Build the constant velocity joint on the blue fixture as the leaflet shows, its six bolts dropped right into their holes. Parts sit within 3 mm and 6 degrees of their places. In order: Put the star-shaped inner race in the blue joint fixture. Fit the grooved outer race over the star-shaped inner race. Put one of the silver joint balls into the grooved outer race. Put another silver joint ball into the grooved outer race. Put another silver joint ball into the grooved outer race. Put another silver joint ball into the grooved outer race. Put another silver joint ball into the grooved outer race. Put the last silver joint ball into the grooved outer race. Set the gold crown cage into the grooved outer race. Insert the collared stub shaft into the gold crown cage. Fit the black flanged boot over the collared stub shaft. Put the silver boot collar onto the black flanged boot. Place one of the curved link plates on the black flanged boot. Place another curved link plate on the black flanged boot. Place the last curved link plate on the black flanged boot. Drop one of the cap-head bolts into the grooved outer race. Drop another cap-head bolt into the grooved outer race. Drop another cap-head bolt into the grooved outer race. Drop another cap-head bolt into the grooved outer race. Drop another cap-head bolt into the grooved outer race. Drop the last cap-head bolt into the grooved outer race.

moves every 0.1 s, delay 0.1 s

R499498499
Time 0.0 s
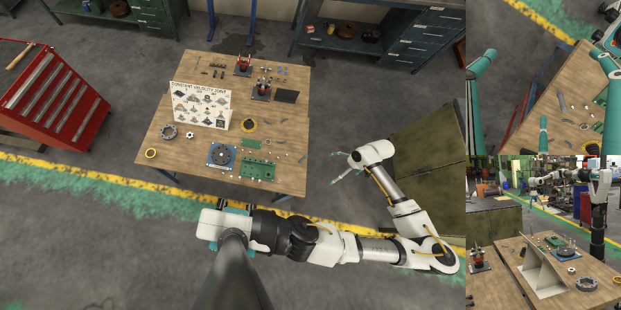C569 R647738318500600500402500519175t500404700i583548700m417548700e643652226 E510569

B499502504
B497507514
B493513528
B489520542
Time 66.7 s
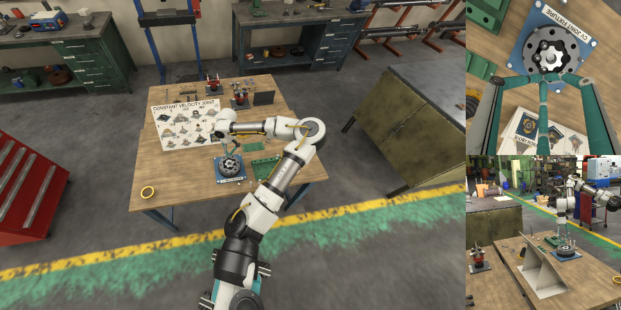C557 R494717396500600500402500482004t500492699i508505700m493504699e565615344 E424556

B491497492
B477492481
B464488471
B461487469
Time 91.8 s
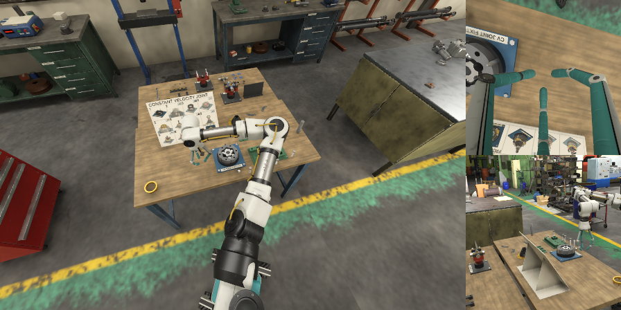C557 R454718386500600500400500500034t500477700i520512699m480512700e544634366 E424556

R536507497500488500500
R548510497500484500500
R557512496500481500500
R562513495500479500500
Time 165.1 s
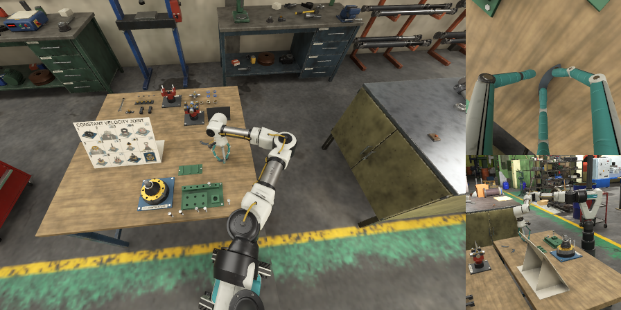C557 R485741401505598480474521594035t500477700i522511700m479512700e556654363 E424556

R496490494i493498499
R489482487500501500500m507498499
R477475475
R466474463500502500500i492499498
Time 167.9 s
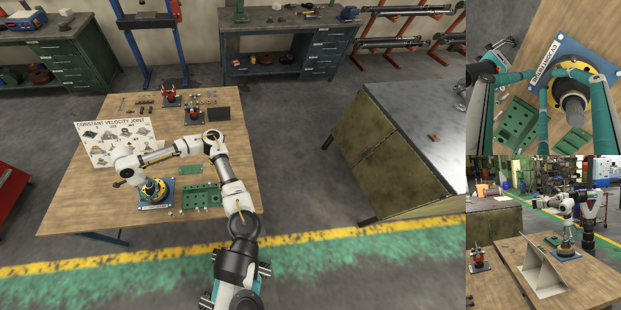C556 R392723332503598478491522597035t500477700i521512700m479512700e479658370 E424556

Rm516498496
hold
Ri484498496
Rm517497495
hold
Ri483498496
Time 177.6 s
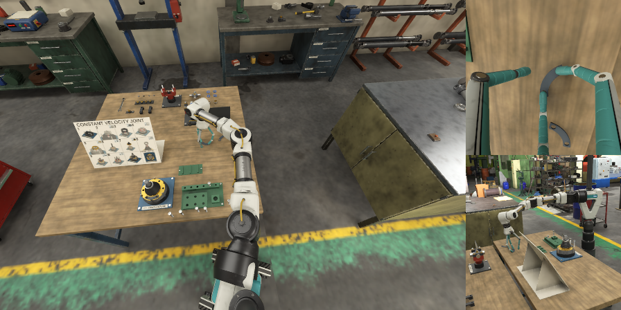C557 R451743437493598481533520592048t500471700i526514699m473515699e510660375 E424556

Rt500526491i467482488m534481488
Rt500533488i460477482m541477482
Ri461482483m540482483
Rt500479509i501508503m499508503
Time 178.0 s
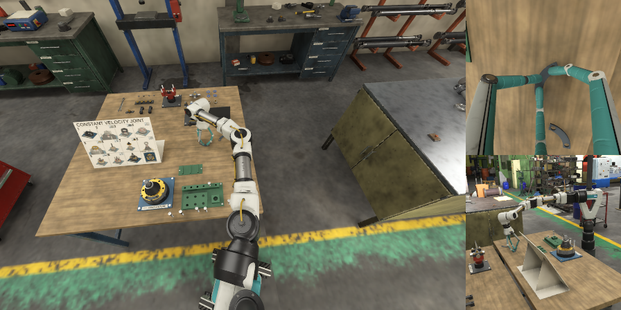C557 R451744436493598480533521592017t500502689i522499696m479499696e511660375 E424556

Rt500473512i498515504m501515504
Ri498515504m501516504
Ri499511502m501511502
R502498499i497510501m502511501
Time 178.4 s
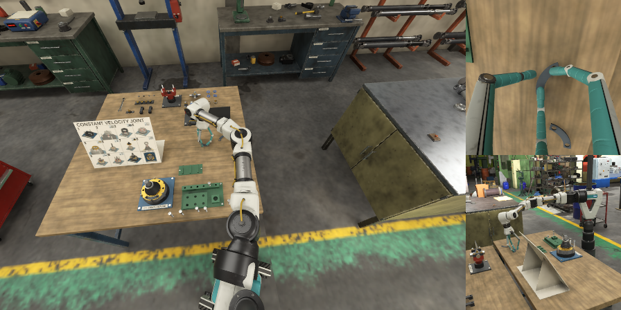C556 R450743436492598480533521592033t500478699i522509700m479508700e510660376 E424556

R502494499i497509501
R502492499m502508500
Ri497504500m503504500
Ri497500499m503500499
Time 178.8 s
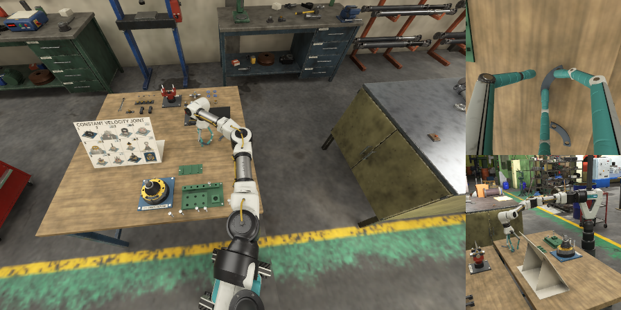C557 R451742436493598480533521592040t500477700i521518701m478519701e511659375 E424556

Ri496498498m504498499
Ri496496498m505496499
Ri496495498m505495499
R501498498i496495498m505495498
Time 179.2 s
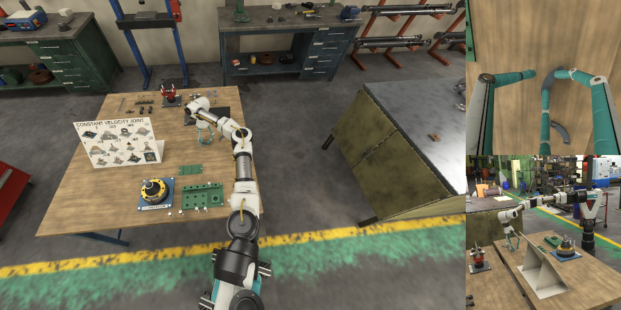C557 R451741436493598480533521592038t500477700i521516700m478517701e511659375 E424556

Ri495496498m505495498
Ri495496498m506496498
Ri494497499
Rm506497499
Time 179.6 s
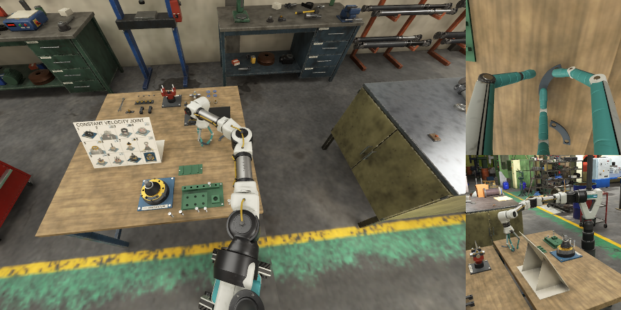C557 R451741436493598480533521592035t500477700i522512699m479512700e511659375 E424556

hold
R499494495501499500500i493498499m507498499
R496488490501497500500
R492483482502491501500i493499498m508499498
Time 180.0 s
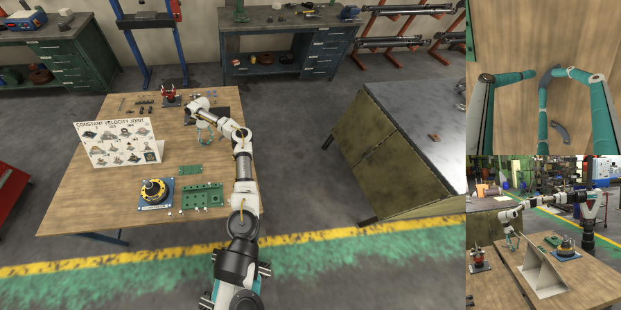C557 R450741435493598481533521592034t500477700i521511700m479511700e512659374 E424556

R487482474503482502500i492499498
R483484468505474502500
R480487464505470502500
R479489462505468502500i491499498m509499497
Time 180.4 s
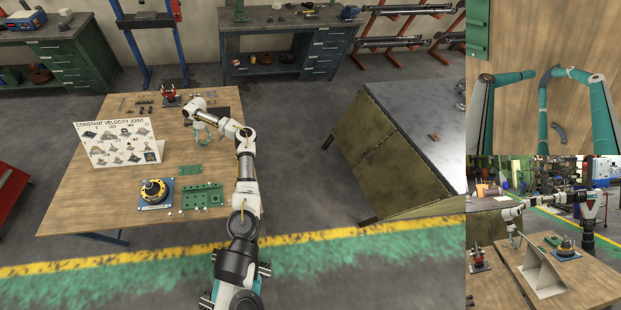C557 R446736428495598483513517598034t500477700i521511700m479511700e517658374 E424556

R478490460505467502500
R479490461505466502500
R479490461504466501500
R479490461504466500500i490500497m510499498
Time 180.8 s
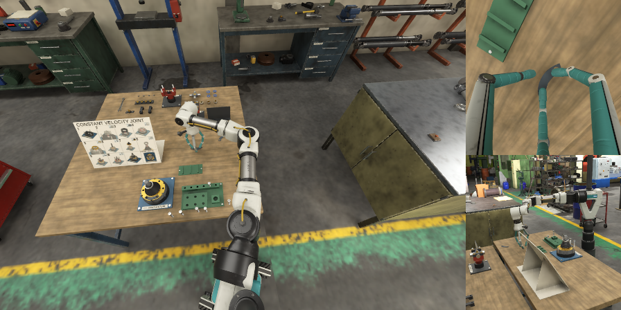C557 R439733417498599488477511597035t500477700i521511700m479511699e519658374 E424556

R478490460504466500500
R478491461504466500500m511499498
R479490461503466499500i489499497
R479491461503466499500
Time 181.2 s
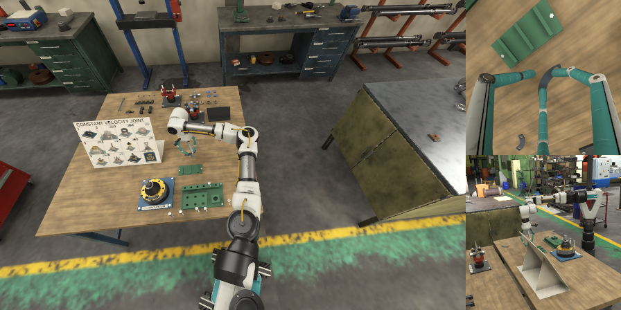C557 R432731405502600493442507581035t500477700i521512700m478512700e516658375 E424556

R478490461502466498500m512499497
R478490461502466498500i488499497e479498501
R478490461502466497500m513498497
R478491461502466497500
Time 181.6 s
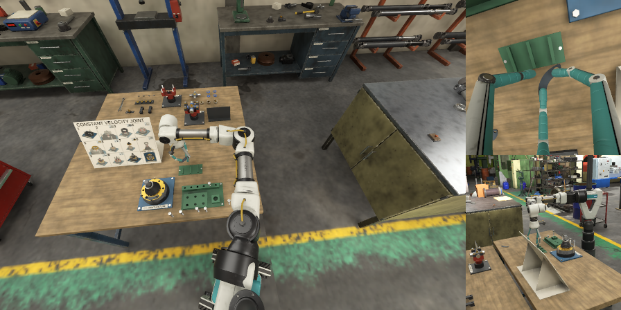C557 R425728393506600497416507554035t500477700i521512699m478512700e510658375 E424556

R479491461501466497500
R479491461501466496500i487498497m514498496
R479490461500466496500
R478490461500466496500
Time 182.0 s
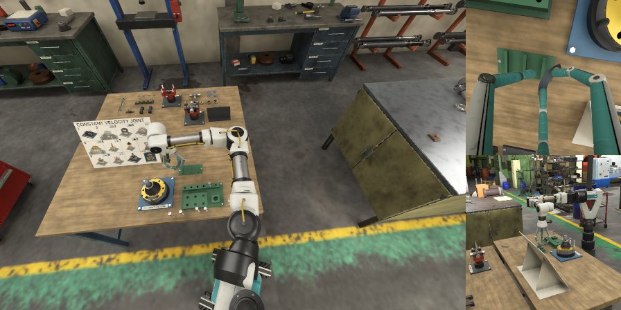C557 R418726382510599502402510519035t500477700i521512700m478512700e502657375 E424556

R478491461500466495500i486498497m514498496
R479491461500466495500m515498496
R479491461500466494500e467497494
R479492462499467494500i485498497
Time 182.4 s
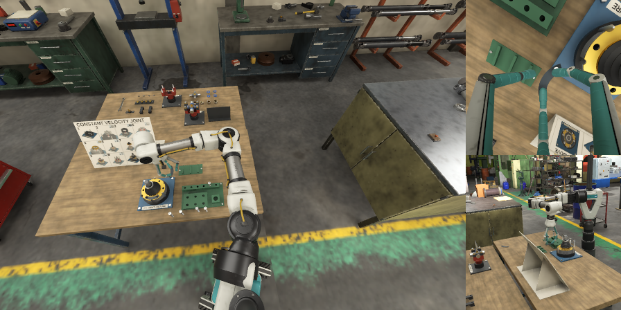C557 R411723370514599507403515481035t500477700i522512700m479512700e492657373 E424556

R479493463499468494500
R481497466499474495500i484497496m515497496
R486503472499482496500m516497496
R491507481500490498500i483497496
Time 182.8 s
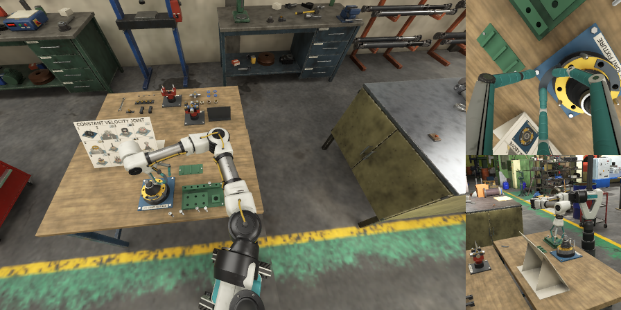C557 R405721359517598511416520450035t500477700i522512700m479512700e482656371 E424556

R495506489
Ri483497495
Rm517497496
Ri482497495
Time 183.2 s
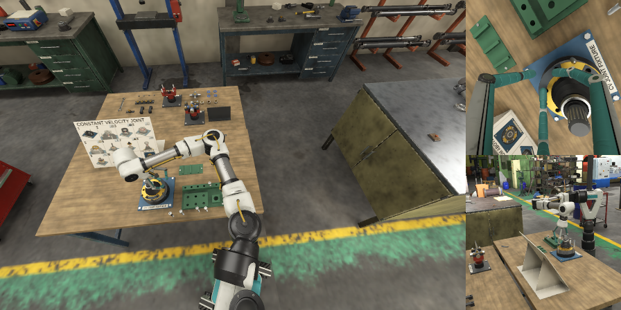C557 R403723356518598512419521445035t500477700i521512700m479512700e479657371 E424556

Ri482497495
Rm518496495
R501499499499499500500
R501500499499498499500i481497494
R500501499m519496495
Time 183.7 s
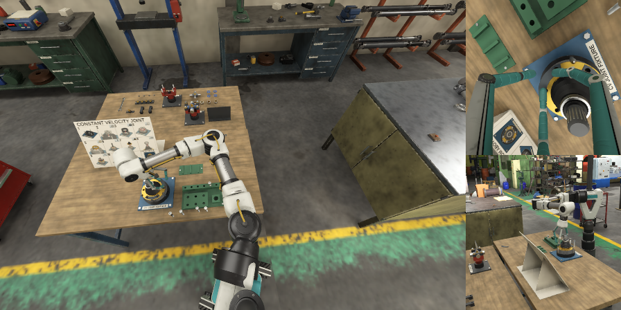C556 R403723356517598512419521445035t500477700i521512700m478512700e479657371 E424556

R500503499m519496494
Ri481497494m520496494
hold
hold
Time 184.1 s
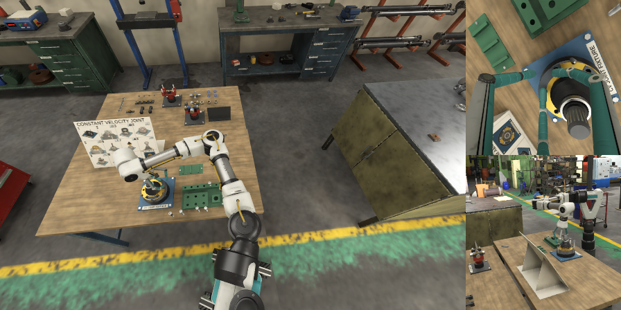C557 R403724356518598512420522444035t500477700i521512700m478512700e479658370 E424556

R501499498i480497494m521496494
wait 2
Rm522496493
Rt500494500i485500495m517500494
Rt500490500i489502495m513502495
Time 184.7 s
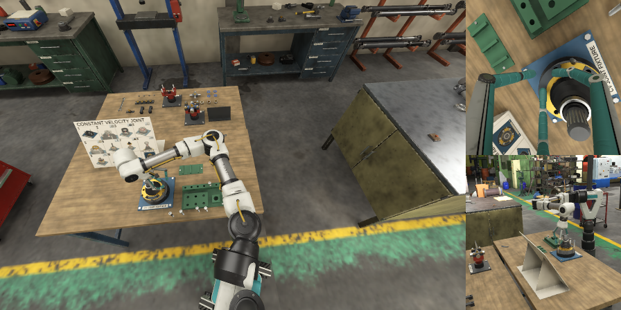C557 R403725356518598512420522444036t500476700i522512700m479512699e479658370 E424556

Ri490503495m511503495
Ri491502496m509502496
Ri491501497m508501497
Ri492500498m507500498
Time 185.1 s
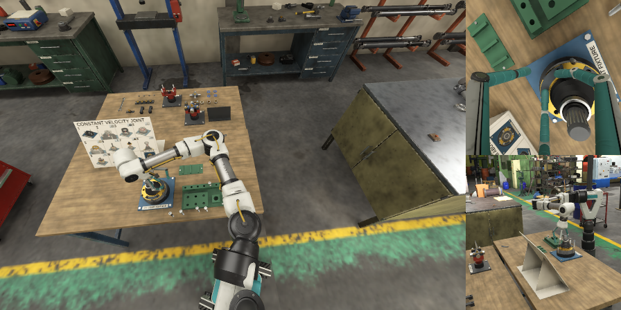C557 R403725356518598512420522444045t500467700i522517697m479517697e479658370 E424556

Ri494499499m505499499
Ri495499499m504499499
Ri496499500m503499500
Ri497499500m502499500
Ri499499501m501499501
Ri500499501m500499501
Ri502499501m499499501
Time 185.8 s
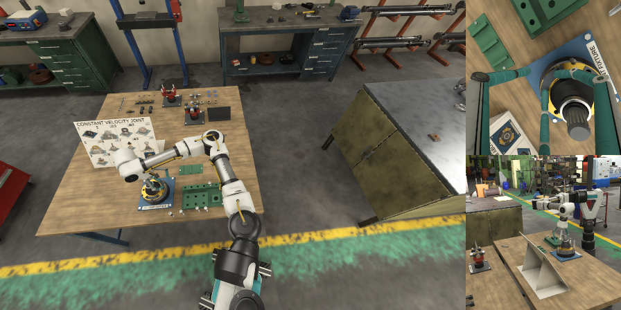C557 R403725356518598512420522444045t500467700i522516698m478516698e479658370 E424556

Ri505500501m495500501
Ri505501501m495500501
Ri504501500m496501500
Rm498501500
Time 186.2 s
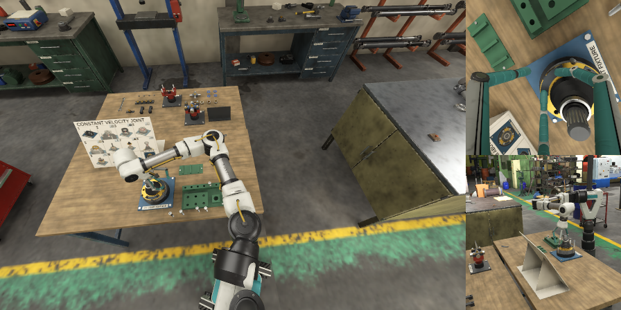C557 R403725356518598512420522444050t500467700i526516700m474516700e479658370 E424556

hold
R501497500500499500500m499500500
R506493504500497501500
R512489512500493502500t500499500i502501500m498501500
R524490525500486503500
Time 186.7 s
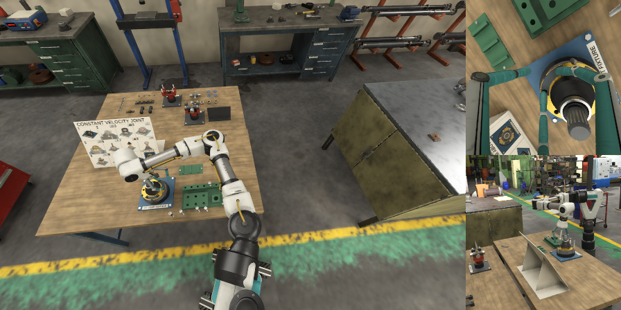C556 R404724357518598512421521442052t500467700i528516699m472516699e481657371 E424556

R534495538500479504500t500499500
R543501548500474504500
R547505553500471504500
R549506555501470504500
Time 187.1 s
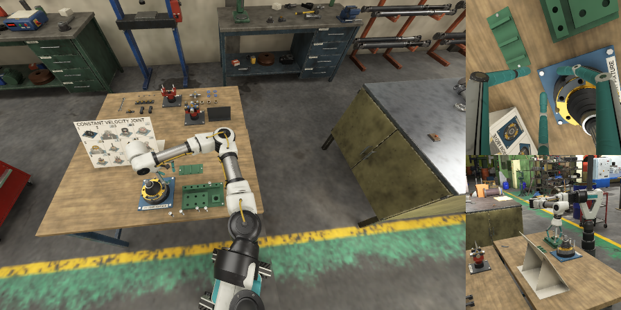C556 R414723369510598515436518426055t500466700i529517699m471517699e500658375 E424556

R549506555502469504500
R550506555504469504500
R550506556505469504500
R550507556505469503500
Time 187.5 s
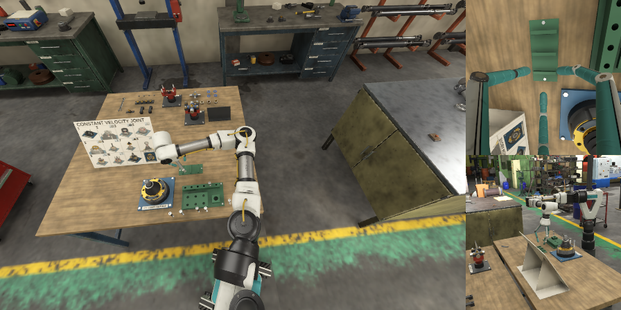C557 R428726387500598518463517409055t500466700i529517699m471517699e524657374 E424556

R549507556506469503500
R549507556507470503500e561493483
R549506556508470503500e554495482
R550506556508470502500e549496481
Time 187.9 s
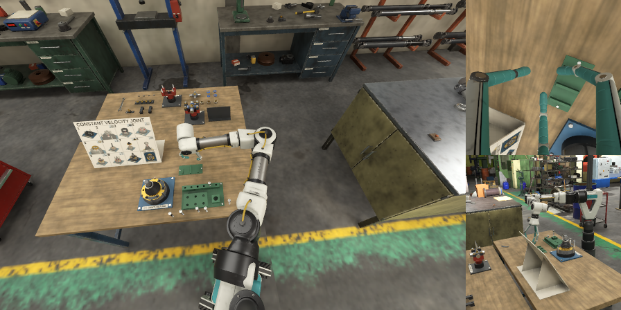C557 R443728406490597523495522403055t500466700i529517699m471517699e543655369 E424556

R550507555509470502500e543496481
R550508555510470501500e539497481
R549507556511470501500e534498482
R550507556512470501500e527499485
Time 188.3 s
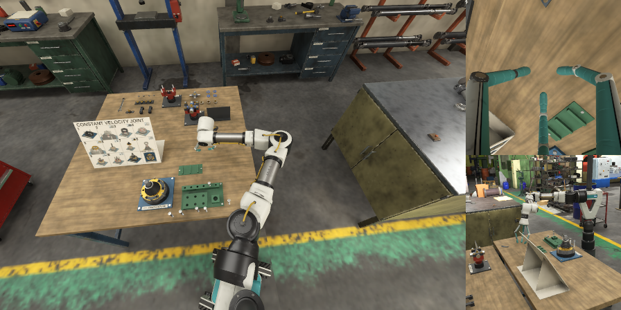C557 R458731424480594526526531409055t500466700i529517699m471517699e556654363 E424556

R550507556512471501500e522500487
R549508554513472501500e518501489
R546510551513474501500e511503493
R537513541511479500500e504504497
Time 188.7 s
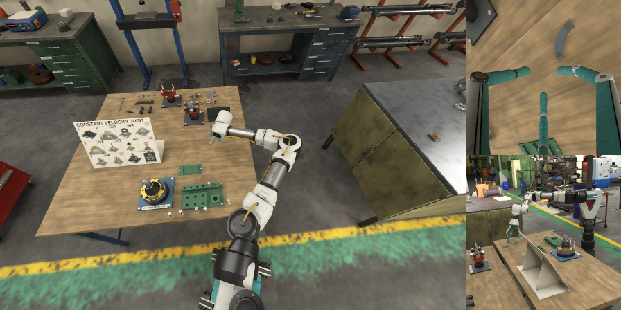C557 R472734443469590530553542426055t500466700i529517699m471517699e563654358 E424556

R527514529509485500500e500504500
R515511516506491500500e497506503
Re497504503
hold
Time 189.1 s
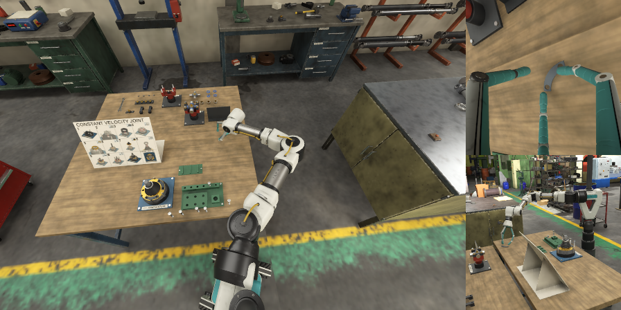C557 R481738452464588532564548440055t500466700i529517699m471517699e564655357 E424556

hold
hold
hold
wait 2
R499498498
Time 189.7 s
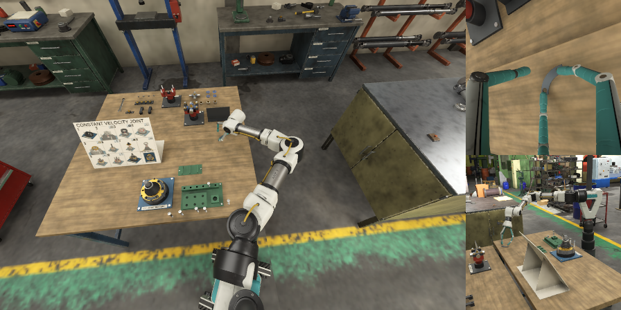C557 R480740453464587533564549441055t500466700i529517699m471517699e563656358 E424556

hold
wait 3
R499500499
R498501500
R497503500
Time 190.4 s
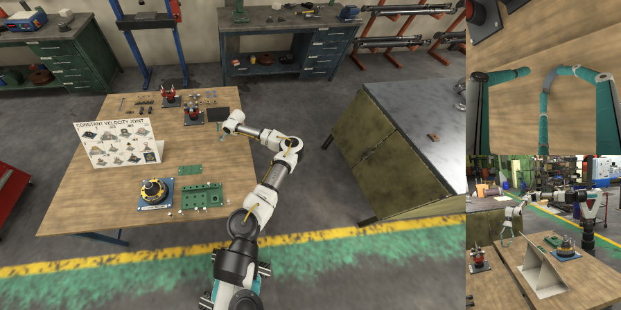C557 R480740453464587533564549441055t500466700i529517699m471517699e563656358 E424556

R497504501
R498505500
R499505500
R500506499
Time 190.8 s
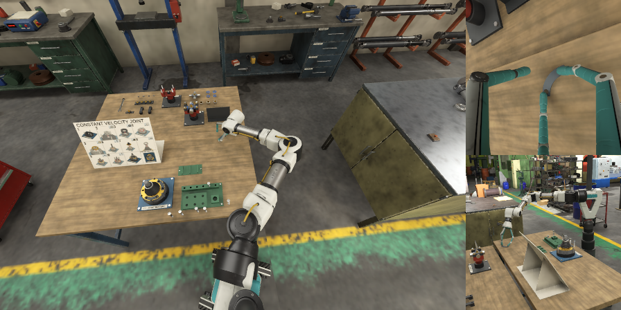C557 R479741454464587533564549441055t500466700i529517699m471517699e562656359 E424556

R500506498
R500505498
R500498499
hold
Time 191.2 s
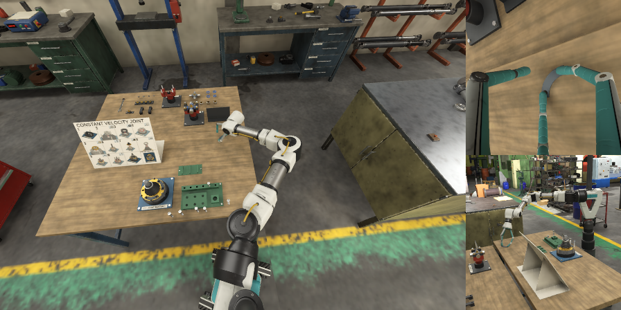C556 R479743454464587533564549441053t500466700i529516699m472515699e561656360 E424556

Ri501502501
Rm498502501
hold
hold
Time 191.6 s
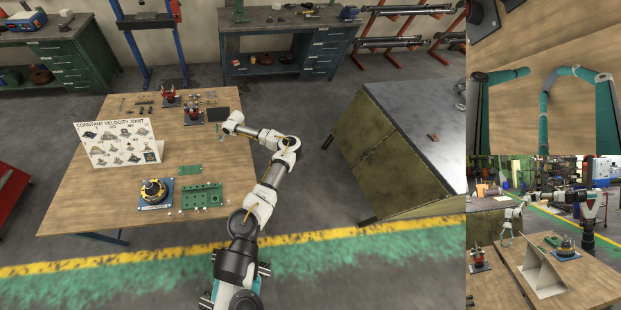C557 R479742454464587533564549441055t500466700i529517699m471517700e562656359 E424556

R500501498m499502501
R500502498
R500503498
Rt500503500i498499500m502500500
Rt500509500i493496500m505498500
Rt500505500i491496500
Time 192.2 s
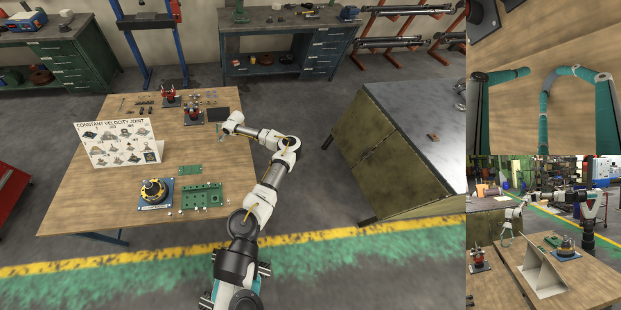C556 R479743454464587533564549441050t500468700i528515699m473515699e561656360 E424556

Rt500505500i496498500m504498500
Rt500504500i496499500m504498500
hold
Rt500501500i499501500m501501500
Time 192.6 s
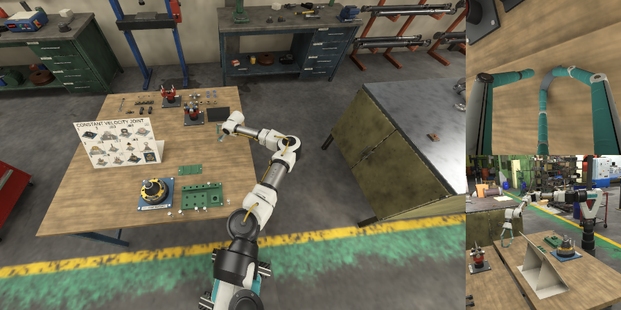C557 R479743454464587533564549441038t500476700i523511699m476512699e561656359 E424556

Rt500505498i492497498m507498498
Rt500511497i485493496m515493496
Rt500515495i479489493m521490493
R500498499t500510497i480492494m520492494
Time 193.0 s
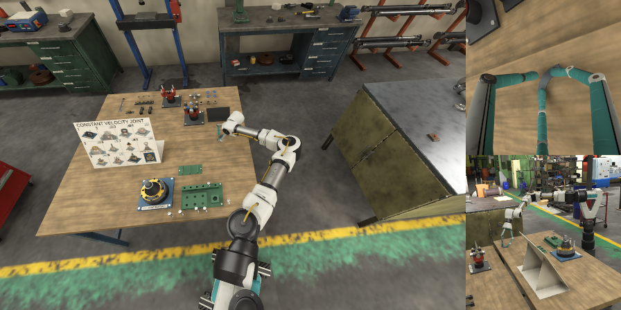C557 R479743454464587533564549441026t500488696i521506699m477507698e561656359 E424556

R500493499t500489503i498506501m503504501
R500488499t500485505i499507501m503506502
R500489498i498508501m504506502
R501492498i498504500m505503500
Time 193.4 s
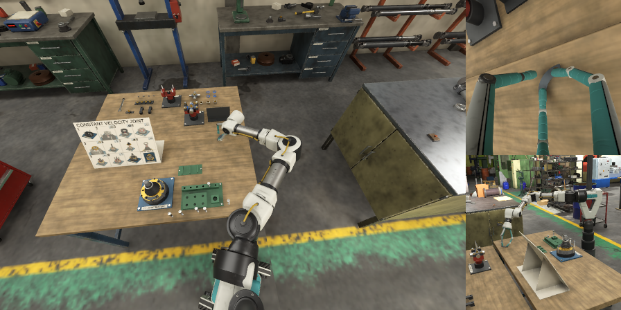C557 R479741454464587533564549441036t500478699i521512700m478513701e562656359 E424556

hold
Ri497500499m505499499
Ri496499499
Ri495498499m505497498
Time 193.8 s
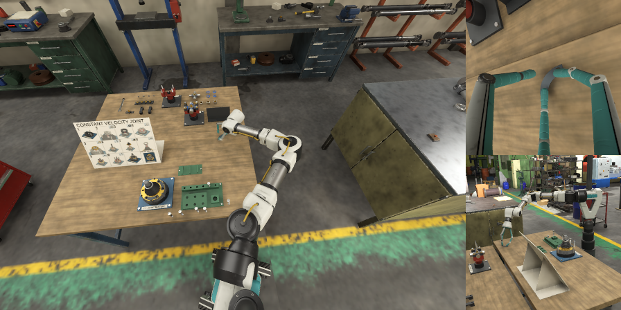C557 R479741454464587533564549441037t500477700i522515700m479515701e562655359 E424556

R499493498
R498483497i494497498m505497498
R492470492500499500500
R482460484500498500500i493497498m505498498
